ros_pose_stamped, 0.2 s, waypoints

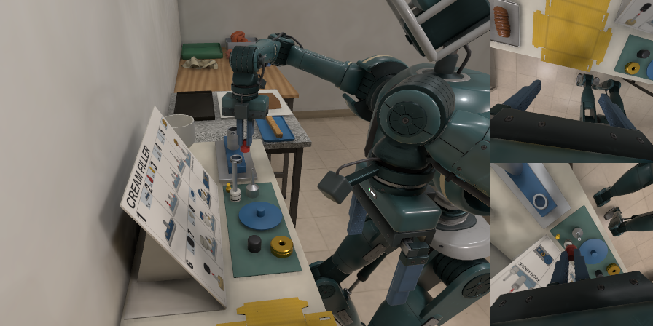R 433 -139 177, 0 1 -100, -93 37 0, 12. L 321 350 237, 0 -1 -100, 0 -100 1, 110. Base. Camera 531 646 567, -11 -86 -50, -99 12 0
right_pose: {position: {x: 0.4326, y: -0.1387, z: 0.1767}, orientation: {x: -0.561, y: 0.828, z: 0.002, w: 0.003}}
right_gripper: {position: 0.0116}
left_pose: {position: {x: 0.3206, y: 0.3496, z: 0.2369}, orientation: {x: 1.000, y: 0.001, z: 0.002, w: 0.003}}
left_gripper: {position: 0.1100}
base: {forward: 0.0000, left: 0.0000, turn_left: 0.000}

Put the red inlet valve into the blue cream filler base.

right_pose: {position: {x: 0.4355, y: -0.1962, z: 0.1677}, orientation: {x: -0.561, y: 0.828, z: 0.001, w: 0.001}}
right_gripper: {position: 0.0000}
left_pose: {position: {x: 0.3205, y: 0.3495, z: 0.2364}, orientation: {x: 1.000, y: 0.001, z: 0.002, w: 0.003}}
base: {forward: 0.0001, left: 0.0001, turn_left: 0.000}
